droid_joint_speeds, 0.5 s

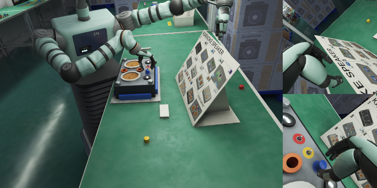R joints 87 9 -57 97 85 -89 49, 389 202 117, 0 1 -100, 26 97 1, 34, tips 13 16 104, 18 63 105, 4 63 105. L joints 98 77 -59 48 143 -100 0, 626 437 290, -5 -9 -99, -86 51 -1, 22, tips 13 -15 104, 13 -63 105, 5 -36 62. Torso joints 169. Base. Camera 1296 -245 612, -77 34 -54, 45 89 -9

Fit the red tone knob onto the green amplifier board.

[0.03, 0.00, 0.01, 0.00, 0.03, -0.02, 0.02, 0.58, 0.000, 0.000, 0.000, 0.000, 0.000, 0.000, 0.000, 0.000, 0.000, -0.23, 0.09, 0.01, -0.46, -0.20, 0.37, 0.34, 0.69, 0.000, 0.000, 0.000, 0.000, 0.000, 0.000, 0.000, 0.000, 0.000, 0.000, 0.000, 0.000, 0.000]
